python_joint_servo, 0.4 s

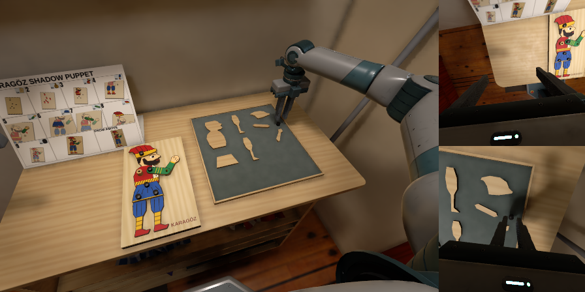R joints 76 52 -79 77 82 -88 25, 678 -445 57, 0 0 -100, 0 -100 0, 24. L joints 104 65 -83 107 -78 107 -135, 529 409 296, 0 0 -100, 0 -100 0, 128. Torso joints 632. Base. Head -16 49. Camera 130 -21 604, 63 -18 -75, -28 -96 0
right.servo_j([1.331, 0.902, -1.383, 1.343, 1.424, -1.531, 0.428])
right.gripper.move(0.024)
left.servo_j([1.813, 1.127, -1.445, 1.875, -1.363, 1.865, -2.356])
left.gripper.move(0.128)
torso.move(0.632)
base.move(0.000, 0.000, 0.000)
head.move(-0.279, 0.849)

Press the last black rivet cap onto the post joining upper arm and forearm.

right.servo_j([1.315, 0.895, -1.384, 1.333, 1.418, -1.515, 0.430])
